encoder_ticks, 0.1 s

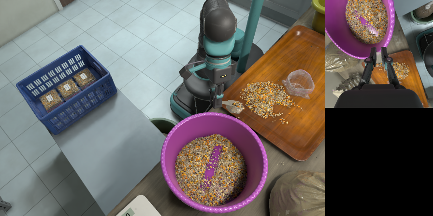R joints -38 25 36 2 101 -112, 530 372 974, 23 22 -95, -45 -84 -30, 11. Torso joints 152. Camera 904 594 1613, -33 -43 -84, -69 72 -10
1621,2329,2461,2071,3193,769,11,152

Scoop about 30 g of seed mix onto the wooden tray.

1569,2300,2534,2048,3230,785,0,152
